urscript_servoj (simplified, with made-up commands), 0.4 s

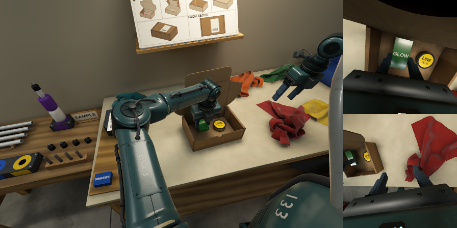R joints 114 61 -107 98 108 -80 32, 486 -291 178, 13 21 -97, 6 -98 -21, 70. L joints 97 12 -106 78 92 -74 70, 531 17 60, 14 0 -99, 6 -100 1, 43. Torso joints 322. Base. Camera 83 212 600, 71 -9 -70, -20 -98 -7
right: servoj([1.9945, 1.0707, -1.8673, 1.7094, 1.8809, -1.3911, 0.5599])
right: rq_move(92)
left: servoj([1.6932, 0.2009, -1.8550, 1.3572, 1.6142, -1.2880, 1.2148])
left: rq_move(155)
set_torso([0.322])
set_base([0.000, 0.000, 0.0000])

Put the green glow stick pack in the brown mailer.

right: servoj([1.9940, 1.0692, -1.8668, 1.7059, 1.8826, -1.3914, 0.5581])
left: servoj([1.6261, 0.1916, -1.8794, 1.3360, 1.5621, -1.2345, 1.2202])
left: rq_move(168)
set_base([0.000, 0.000, -0.0001])
